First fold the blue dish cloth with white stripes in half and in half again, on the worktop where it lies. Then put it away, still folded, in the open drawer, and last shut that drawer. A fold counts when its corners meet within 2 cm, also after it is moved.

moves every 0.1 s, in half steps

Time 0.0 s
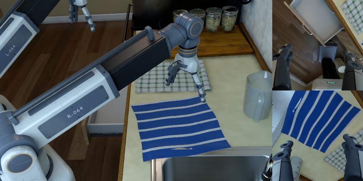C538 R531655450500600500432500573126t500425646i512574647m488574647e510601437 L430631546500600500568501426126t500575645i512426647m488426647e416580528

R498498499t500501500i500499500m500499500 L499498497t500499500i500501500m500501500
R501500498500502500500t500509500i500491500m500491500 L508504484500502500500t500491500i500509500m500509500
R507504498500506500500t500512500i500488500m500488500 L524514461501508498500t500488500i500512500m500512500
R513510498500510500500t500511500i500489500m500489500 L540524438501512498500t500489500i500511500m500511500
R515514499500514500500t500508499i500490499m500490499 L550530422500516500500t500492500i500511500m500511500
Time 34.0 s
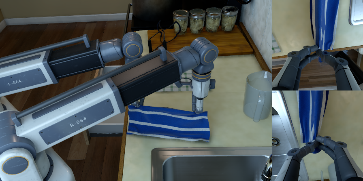C538 R541669439500600505510495599000t500495643i512504644m488507646e517613425 L488669449501600503475503403000t500505643i512493646m488494645e462612446

Ri500495498 Lt500491496
Ri500495498m500491496
Rt500509496
Li500509496m500507497
Ri500495498 L497498501
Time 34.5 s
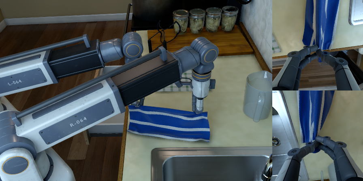C538 R541669439500600505510495599000t500495643i512503644m488507646e517612425 L488669449501600503475503403000t500505643i512493646m488494645e462612447

Rm500490496
hold
L496498501
hold
hold
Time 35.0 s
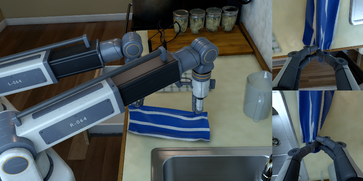C538 R541669439500600505510495599000t500495644i512503644m488507646e517613426 L488669449501600503475503403000t500505643i512493646m488494645e462612447

hold
R502510513491500501500 L500500506491500501500
R504524527482500502500 L502502511482500502500
R504534537476500502500 L505504516475500504500
R504534537475500504500 L505504516475500504500
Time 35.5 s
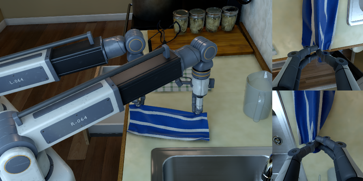C538 R541674444499600493510508599000t500495644i512503644m488507646e520616434 L489670451498600490475490404000t500505643i512493646m488494645e464613453

R505532535475500504500i500495498 L506504515475500504500
R506532534475500504500 L505504516476500502500
R504532533476500502500 L505504516476500502500
R502530530478500503500 L504502514478500503500
R501518522487500502500t500502498i500502500m500497498 L501500509484500503500
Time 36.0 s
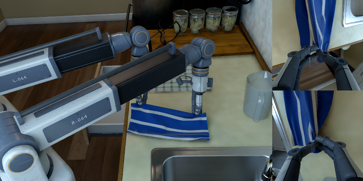C538 R543682451495596474510526596000t500495643i512502644m488506646e525625453 L491671454495596472476472407000t500505643i512493646m488494645e468616466

R499506510t500488501i500514502m500510500
R499496504t500479502i500522503m500518501
R499496504500500500500t500478502i500521502m500519501
Rt500487501i500513501
R499498504
